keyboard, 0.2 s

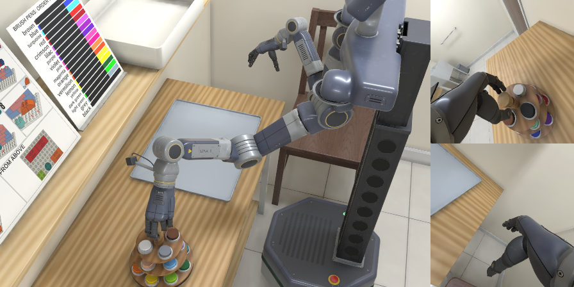R 210 1239 1746, 0 100 0, -95 0 31, 96, tips 15 -12 123, 21 106 124, 4 106 125, -13 107 122, -28 104 102. L -164 1170 861, 0 100 1, 20 -1 98, 43, tips 15 -18 124, 24 -76 126, 6 -76 125, -10 -40 65, -22 -39 59. Base. Camera 1357, 0 70 72, 100 0 0

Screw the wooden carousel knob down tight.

L> s1 q20 ring 0 0 1
